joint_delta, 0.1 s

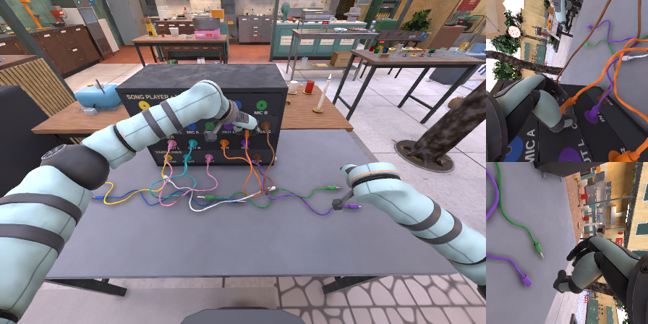R joints 34 58 -20 132 68 -133 79, 474 -336 117, 7 -53 -84, 100 4 5, 14, tips 14 21 91, 14 58 92, 5 37 62. L joints 87 37 -56 79 99 -63 -23, 629 -17 193, 47 -4 -88, -1 100 -6, 3, tips 12 -27 90, 15 -48 92, 6 -38 52. Torso joints 199. Base. Head 0 35. Camera 177 -1 521, 70 0 -71, 0 -100 0

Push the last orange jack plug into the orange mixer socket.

R500500500500500500500499t500500500i501500500m500500500 L504490501471528486487497t501492497i502510494m500500500 E499500
